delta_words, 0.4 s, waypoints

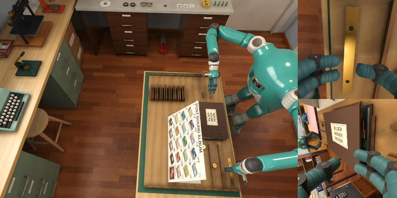R 449 1090 652, -2 51 -86, 3 86 51, 20, tips 0 -19 145, 12 18 147, -12 18 146. L 506 1162 138, 0 100 0, -100 0 5, 20, tips 0 20 129, 12 -18 130, -12 -18 131. Base. Camera 2002, 0 88 48, 100 0 0

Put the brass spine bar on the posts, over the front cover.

R right 0 tipaway 0 close 1t500501500i500500500m500500501 L down 21 tipaway 0 open 1t500499500i500500499m500500499 B500500500
